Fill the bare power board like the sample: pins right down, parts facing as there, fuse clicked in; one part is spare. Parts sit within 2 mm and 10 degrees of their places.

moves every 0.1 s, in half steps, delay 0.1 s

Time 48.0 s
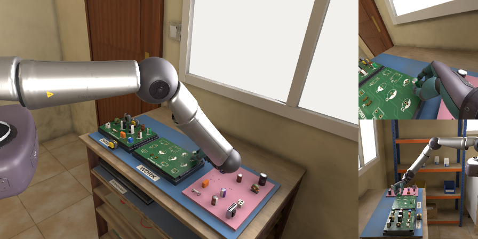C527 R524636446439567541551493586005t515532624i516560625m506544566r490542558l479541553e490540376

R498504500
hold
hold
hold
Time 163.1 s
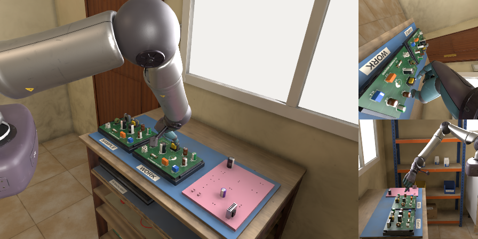C527 R504618440536585538428499570020t515522624i515571625m506544574r490540566l479539559e489511343

R592500381498502502500
R589500383
R590500381
R589498383
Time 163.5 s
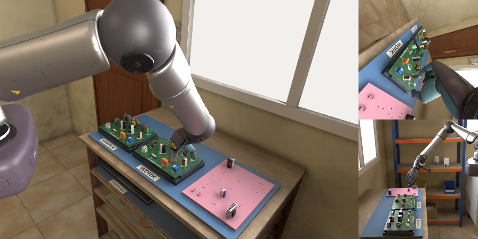C527 R519618421536586537429499570020t515522624i515571625m506544574r490540566l479539559e488511332

R591498383
R591500383498500502500e496518464
R589500383e498520473
R589500384
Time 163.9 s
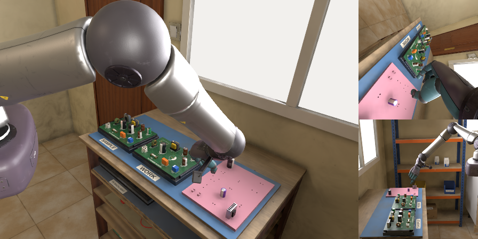C527 R533618403535586537429499570020t515522624i515571625m506544574r490540566l479539559e487514325

R584512389498502502500
R575534402
R555560426
R532578456
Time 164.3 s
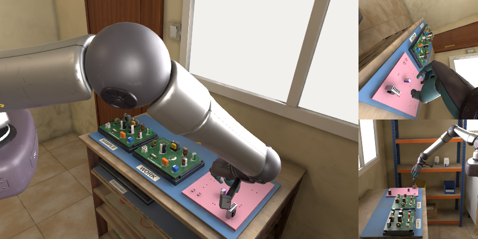C527 R546623386535587536429499570020t515522624i515571625m506544574r490540566l479539559e488521322

R512572482
R501548496
hold
hold
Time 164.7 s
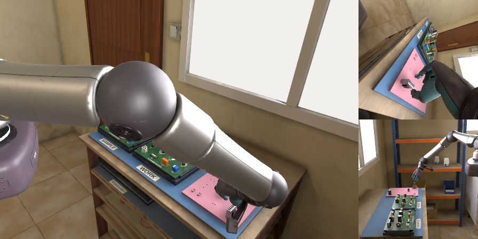C527 R548632384535587536429499571020t515522624i515571625m506544574r490540566l479539559e489530323

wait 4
R498498502
hold
hold
R500510500500496500500t500504500i500496500
R502520498500492498500
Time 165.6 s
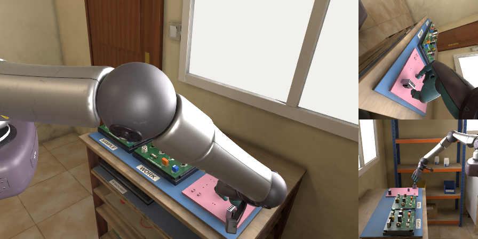C527 R548632384535587535429500570019t515523624i515571625m506544574r490540566l479539559e489530323

R503524497i500496500
R502520498t500503499i500497499
Rt500499500i500501500
Rt500503500i500497500
